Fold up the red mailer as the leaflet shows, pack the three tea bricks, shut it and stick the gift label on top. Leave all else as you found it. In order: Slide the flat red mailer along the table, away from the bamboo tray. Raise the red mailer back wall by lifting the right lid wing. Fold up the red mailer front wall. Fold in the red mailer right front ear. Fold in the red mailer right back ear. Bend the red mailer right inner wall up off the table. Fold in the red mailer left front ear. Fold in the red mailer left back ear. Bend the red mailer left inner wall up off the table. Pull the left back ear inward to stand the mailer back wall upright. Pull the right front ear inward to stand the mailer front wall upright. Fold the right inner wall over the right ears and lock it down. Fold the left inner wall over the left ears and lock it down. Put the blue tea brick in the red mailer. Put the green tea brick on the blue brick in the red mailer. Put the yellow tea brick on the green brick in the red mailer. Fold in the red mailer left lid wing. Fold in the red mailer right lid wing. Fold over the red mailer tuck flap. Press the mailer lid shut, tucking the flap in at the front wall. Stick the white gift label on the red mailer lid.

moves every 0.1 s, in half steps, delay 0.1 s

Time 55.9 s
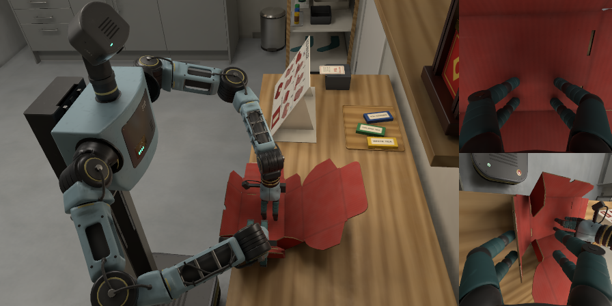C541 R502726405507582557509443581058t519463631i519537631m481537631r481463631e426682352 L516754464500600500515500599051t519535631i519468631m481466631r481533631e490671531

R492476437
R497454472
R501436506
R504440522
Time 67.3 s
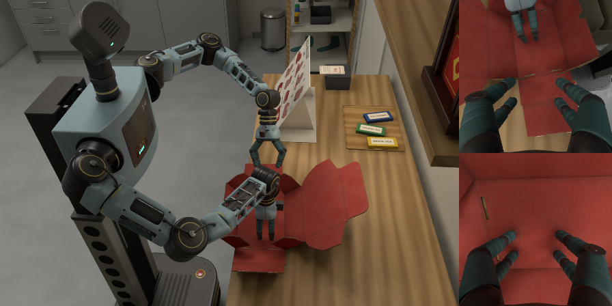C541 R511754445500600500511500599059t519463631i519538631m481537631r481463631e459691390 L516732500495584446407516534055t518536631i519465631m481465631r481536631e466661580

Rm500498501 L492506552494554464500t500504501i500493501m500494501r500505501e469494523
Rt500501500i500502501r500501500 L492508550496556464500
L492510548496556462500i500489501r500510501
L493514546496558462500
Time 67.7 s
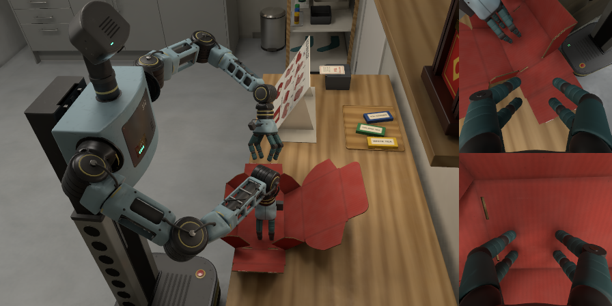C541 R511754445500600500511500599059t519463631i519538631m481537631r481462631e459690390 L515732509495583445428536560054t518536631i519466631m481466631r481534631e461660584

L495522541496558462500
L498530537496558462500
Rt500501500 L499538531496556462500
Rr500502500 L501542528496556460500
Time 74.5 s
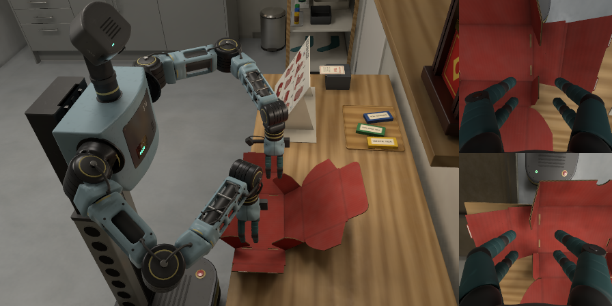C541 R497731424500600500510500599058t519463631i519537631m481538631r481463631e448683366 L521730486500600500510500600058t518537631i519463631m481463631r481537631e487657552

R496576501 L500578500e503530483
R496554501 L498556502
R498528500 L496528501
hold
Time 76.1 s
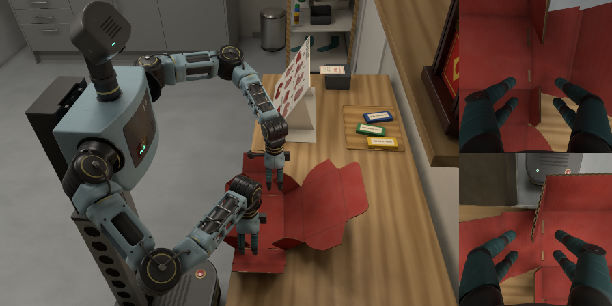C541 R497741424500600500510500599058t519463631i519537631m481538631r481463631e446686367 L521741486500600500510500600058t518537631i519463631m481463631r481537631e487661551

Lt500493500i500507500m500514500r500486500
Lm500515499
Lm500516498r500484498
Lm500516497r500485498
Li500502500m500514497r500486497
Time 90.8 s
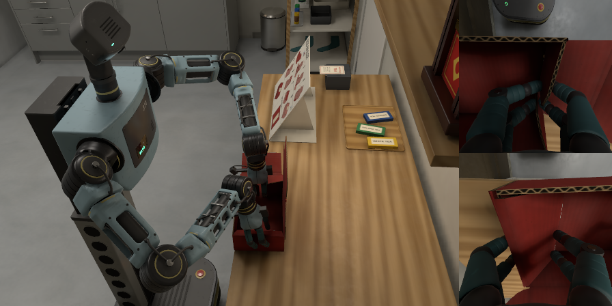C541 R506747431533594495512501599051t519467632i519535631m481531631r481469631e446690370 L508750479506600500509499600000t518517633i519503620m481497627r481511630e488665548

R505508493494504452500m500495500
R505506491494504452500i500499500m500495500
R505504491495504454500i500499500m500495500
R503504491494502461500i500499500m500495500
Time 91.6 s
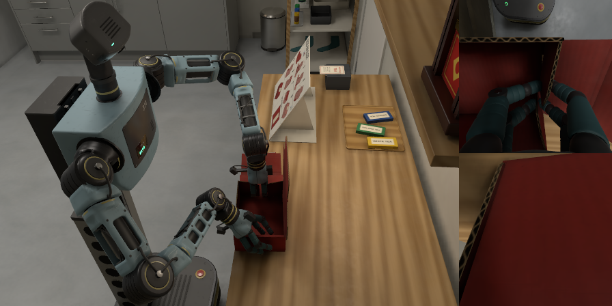C541 R508748428568572490515500599053t519467631i519537631m481522631r481467631e438694367 L508750479506600500509499600000t518517633i519503620m481497628r481511630e488665548

R498502490t500506499i500490500m500491498r500509499
R498500490i500490499
R498500490t500506499i500490499m500491497r500509499
Rt500505499i500491499m500491498r500507499
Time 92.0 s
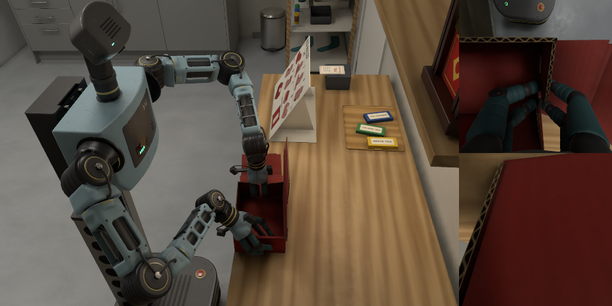C541 R508748427568572489515500599042t519473630i519531631m481517630r481475630e438694366 L508750479506600500509499600000t518517633i519503620m481497627r481511630e488665548

Rt500505499i500492499m500492498r500506499
Rt500505499i500493499m500492498r500505499
Rt500505500i500492499m500490498r500507499
Rt500506500i500492499m500489497r500509499
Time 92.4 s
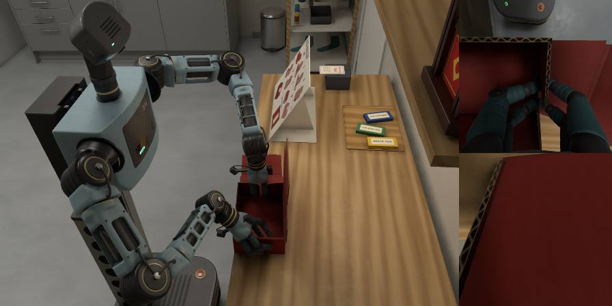C541 R508748426568572489515500599031t519477630i519525630m481514630r481478630e437694365 L508750479506600500509499600000t518517633i519503620m481497627r481511630e488665548

R498500500500500498500t500506499i500492498m500488496r500510498
Rt500506498m500487495r500510497
Rt500506498i500493498r500510497
Rt500506498i500493498m500486494r500511496
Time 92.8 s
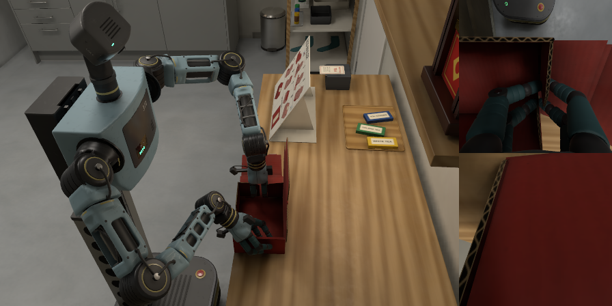C541 R508748426569572489515500599023t519480630i519519629m481511630r481481630e437694365 L508750479506600500509499600000t518517633i519503620m481497627r481511630e488665548

Rt500507498i500492497m500485493r500512495
Rt500508498i500491497m500484492r500514495
Ri500490497m500483492r500515495
Rt500509497i500489496m500482491r500516494
Rt500510497i500488496m500481490r500517493
Rt500511496i500487495m500480489r500518492
Rt500512496i500486495m500479489r500520492
Ri500485494m500478488r500521491
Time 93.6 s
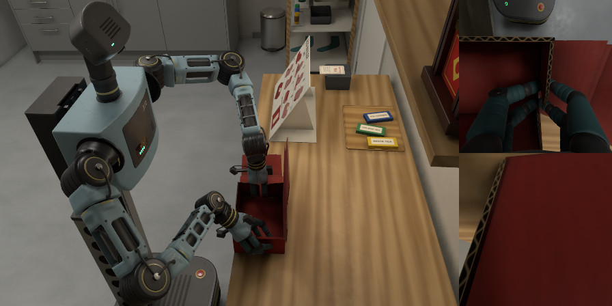C541 R508748426569572489515500599021t519480629i519518629m481511630r481482629e437694365 L508750479506600500509499600000t518517633i519503620m481497627r481511630e488665548

Rt500513495i500484493m500477487r500522490
Rt500514495i500483493m500476486r500523489
Ri500482493m500475486r500524489
Rt500515494i500482492m500474485r500525488
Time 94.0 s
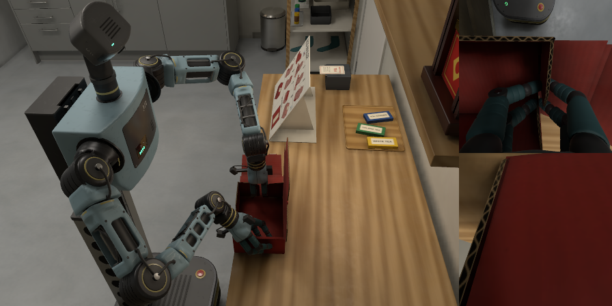C541 R508748426569572489515500599019t519481629i519516628m481510629r481482629e437694365 L508750479506600500509499600000t518517633i519503620m481497627r481511630e488665548

Rt500516494i500482492m500474484r500526487
Rm500473484r500526487
Rt500516494m500473483r500526486
Rt500515494m500473482r500526486
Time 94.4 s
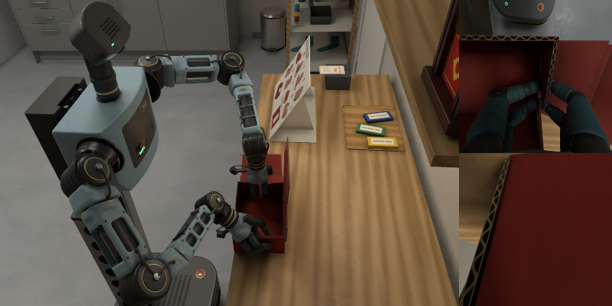C541 R508748426569572489515500599007t519485628i519508626m481507628r481486628e437694365 L508750479506600500509499600000t518517633i519503620m481497627r481511630e488665548

Ri500492496m500473481r500524486
Rt500514493m500472480r500525485
R500502502i500491495
R500510502t500511495i500495498m500476484r500521488
R498520502t500508497i500499500m500479487r500518491
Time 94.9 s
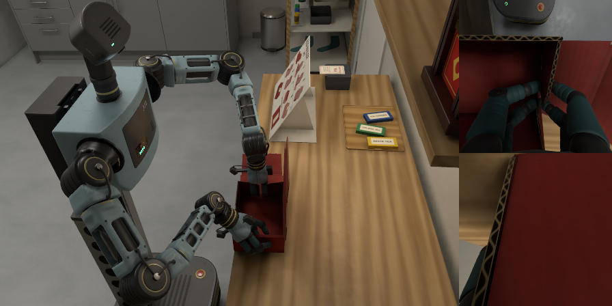C541 R508749426569572489515501599004t519486628i519506625m481507628r481487628e437694365 L508750479506600500509499600000t518517633i519503620m481497627r481511630e488665548

R498528502t500507498i500502502m500482490r500515493
R498530502t500505498i500504502m500483491r500513494
Ri500499499m500485492r500511495
R498526500t500505499i500499499m500486493r500511496
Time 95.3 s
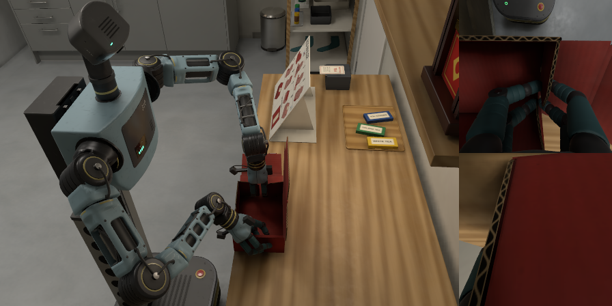C541 R508750426569572489515501599007t518485628i519508627m481506628r481486628e437695366 L508750480507600500509499600000t518517633i519503620m481497627r481511630e488665548

R500522498502500500500t500505499i500499499m500488494r500511496
Ri500501500r500511496
Rt500505498m500489495r500510496
R500516498
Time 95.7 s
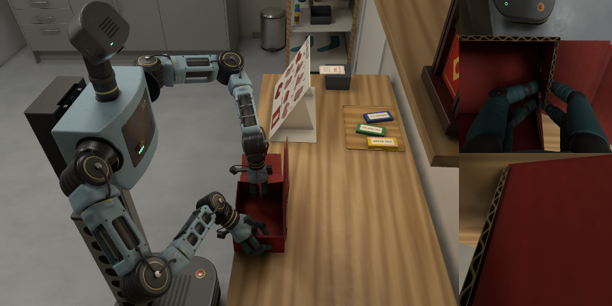C541 R508751427567573487517502599008t518484629i519508626m481506627r481485628e438695367 L508750480506600500509499600000t518517633i519503620m481497627r481511630e488665548

hold
Rt500504499m500492497r500508498
Rt500501500m500497499r500503499
R500516498t500499500i500501500m500501500r500499500
Rt500498500i500502500m500502500r500498500
Rt500499500
hold
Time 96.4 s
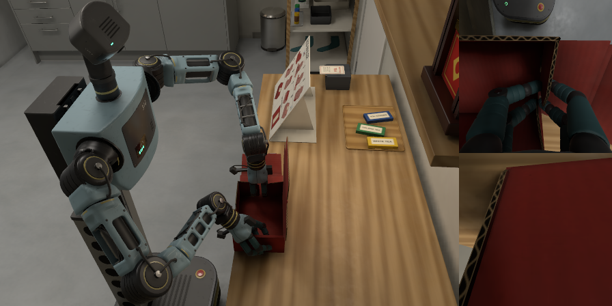C541 R508752427566574488516501599012t518481629i519509626m481507628r481482629e438695367 L508750480506600500509499600000t518517633i519503620m481497627r481511630e488665548

R501512496 L500502498500502498500
R501514496r500501500 L500500498499502494500
R501518494r500502499 L498500498499500492500
Rt500501499 L498498498497500492500
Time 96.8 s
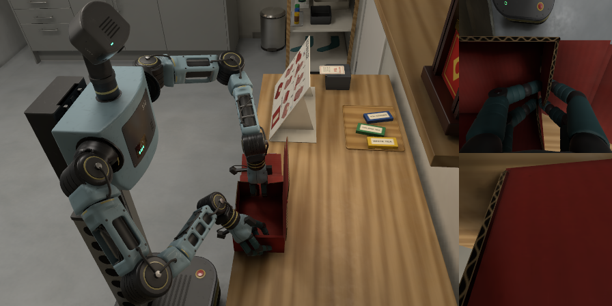C541 R508752427566574488516501599013t518481629i519509625m481508628r481482629e438695367 L508749480508600500510499599000t518517633i519503620m481497628r481511630e488665548

Ri500502501
Rt500502499 L500500498
hold
Ri500502502
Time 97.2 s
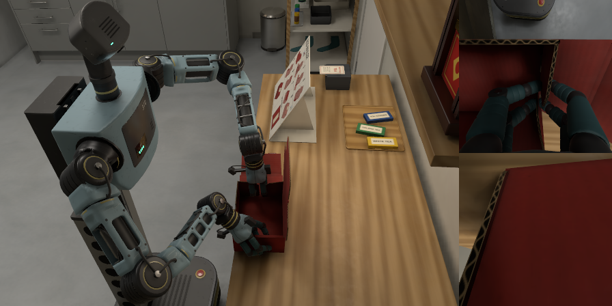C541 R508752427566574488516501599012t519481629i519509625m481508628r481482628e438695367 L508749480510599499510500600000t518517633i519503620m481497628r481511631e488665548

Rr500502499
hold
Ri500503502
Rt501502500
hold
hold
Rt500502500r500503500
Ri500504503 L501502496
hold
Rr500503499
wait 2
R501506496t500497502i500507506m500502503r500496502e497498496 Lt500496499i500506496m500502499r500492497
R501496496t500496502i500506506e499494494 L502494498t499500500i500500501m500499500r500500501
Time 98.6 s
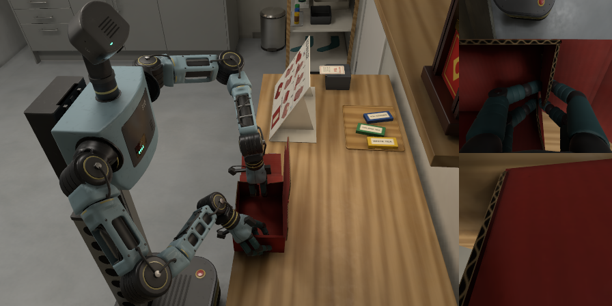C541 R508752427566574488516501599012t519481629i519509626m481508628r481483629e438695367 L508749479510599499510500600000t519517633i519503620m481497628r481511631e488665548

R501494496i500505505m500501503r500496502 L502458498t500502500i500498500m500498500r500502500
Ri500503504m500498501 L500414500t500504500i500496501m500497500r500504500
Ri500501503m500497501 L499380504498500500500t500509498i500486504m500486501r500511499
Ri500499502m500496500 L497374517494500501500t500520497i500467509m500472502r500524499
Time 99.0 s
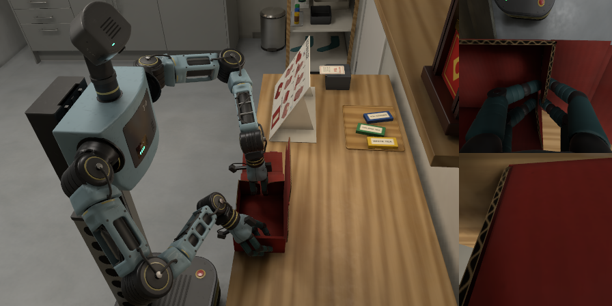C541 R508751427567573489516500599017t519477631i519511630m481509631r481479631e438694366 L509741479511599499510500600004t518521633i519500621m481494628r481514631e487660551

Ri500497501m500496500 L502396552479500506500t500517498i500468509m500472502r500522500
Ri500496500 L507426590463502510500t500510499i500475506r500515500
Ri500495500 L511456620450502514500i500486502m500489501e389492654
Ri500495500 L514476634444504517500i500493501
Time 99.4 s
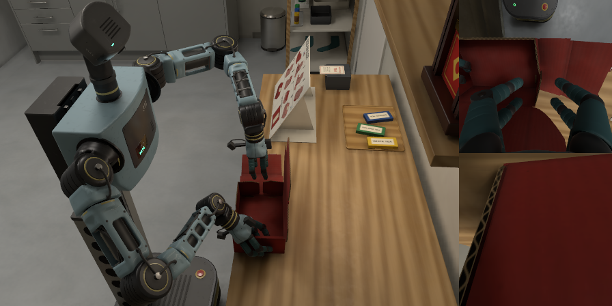C541 R508751426568572489515500599015t519477631i519509631m481505631r481479631e438694366 L509724488507599485510514598053t518538631i519469630m481467630r481536631e477656570

Rt500512496i500484492m500483491r500518494 L512488638440504518500t500499500
Rt500524490i500470479m500469478r500534483 L514498634442502516500i500498500
Rt500527487i500468473m500465471r500539477 L512530613449502510500i500498500
Rt500527486i500468472m500463467r500540474 L510566586461500506500
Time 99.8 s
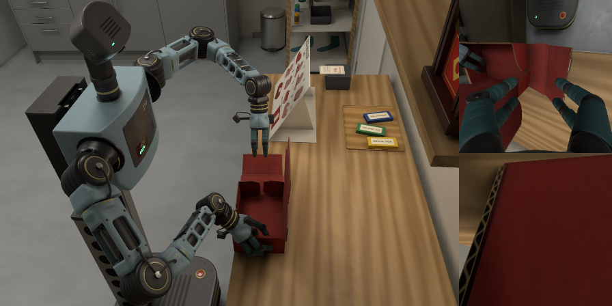C541 R508751427568572489516500599003t519481630i519501628m481502630r481483630e438694366 L511722510497588452509548588057t518537631i519464631m481463631r481537631e456657587

Rt500528485i500467470m500462464r500541472 L504594552474500504500
Rr500540472 L502600524484500503500
Ri500468471 L496590488490500502500
L494572462492500499500
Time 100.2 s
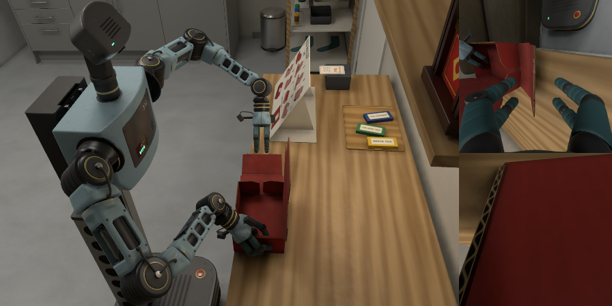C541 R508751427568572489516501599002t519482630i519501628m481502630r481483630e438694366 L513737519494579439507562578058t518537631i519463631m481463631r481537631e456662587

L494544462494500499500
hold
L497504492
hold
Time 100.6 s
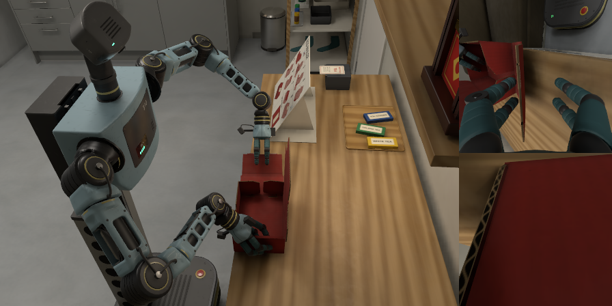C541 R508751427568572489516501599002t519482629i519501628m481502630r481483630e438694366 L512745514494576436507565576058t518537631i519463631m481463631r481537631e459665585

hold
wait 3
L496496499
hold
hold
